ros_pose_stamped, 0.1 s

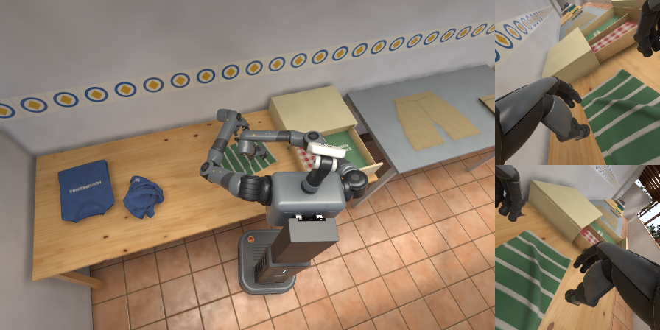R 450 143 994, 3 1 -100, 47 -88 0, 48, tips 17 14 124, 26 79 124, 6 79 125, -15 79 121. L 622 228 993, -2 -1 -100, -46 89 0, 48, tips 17 -15 123, 26 -79 125, 6 -79 125, -15 -79 121. Base. Camera -389 336 2379, 49 -9 -87, -4 -100 8
right_pose: {position: {x: 0.4496, y: 0.1434, z: 0.9941}, orientation: {x: -0.970, y: -0.241, z: -0.016, w: 0.003}}
right_gripper: {position: 0.0476}
right_thumb: {thumb_x: 0.0167, thumb_y: 0.0144, thumb_z: 0.1236}
right_index: {index_x: 0.0264, index_y: 0.0785, index_z: 0.1244}
right_middle: {middle_x: 0.0056, middle_y: 0.0786, middle_z: 0.1247}
right_ring: {ring_x: -0.0155, ring_y: 0.0791, ring_z: 0.1211}
left_pose: {position: {x: 0.6219, y: 0.2276, z: 0.9930}, orientation: {x: 0.239, y: -0.971, z: 0.005, w: 0.013}}
left_gripper: {position: 0.0475}
left_thumb: {thumb_x: 0.0169, thumb_y: -0.0149, thumb_z: 0.1234}
left_index: {index_x: 0.0264, index_y: -0.0788, index_z: 0.1251}
left_middle: {middle_x: 0.0056, middle_y: -0.0791, middle_z: 0.1246}
left_ring: {ring_x: -0.0155, ring_y: -0.0790, ring_z: 0.1206}
base: {forward: 0.0000, left: 0.0000, turn_left: 0.000}

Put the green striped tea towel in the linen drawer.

right_pose: {position: {x: 0.4497, y: 0.1436, z: 0.9790}, orientation: {x: -0.970, y: -0.241, z: -0.016, w: 0.003}}
right_gripper: {position: 0.0479}
right_thumb: {thumb_x: 0.0169, thumb_y: 0.0141, thumb_z: 0.1236}
right_index: {index_x: 0.0266, index_y: 0.0786, index_z: 0.1244}
right_middle: {middle_x: 0.0056, middle_y: 0.0794, middle_z: 0.1240}
right_ring: {ring_x: -0.0157, ring_y: 0.0793, ring_z: 0.1211}
left_pose: {position: {x: 0.6221, y: 0.2278, z: 0.9778}, orientation: {x: 0.240, y: -0.971, z: 0.005, w: 0.013}}
left_gripper: {position: 0.0477}
left_thumb: {thumb_x: 0.0170, thumb_y: -0.0152, thumb_z: 0.1234}
left_index: {index_x: 0.0266, index_y: -0.0789, index_z: 0.1251}
left_ring: {ring_x: -0.0157, ring_y: -0.0791, ring_z: 0.1205}
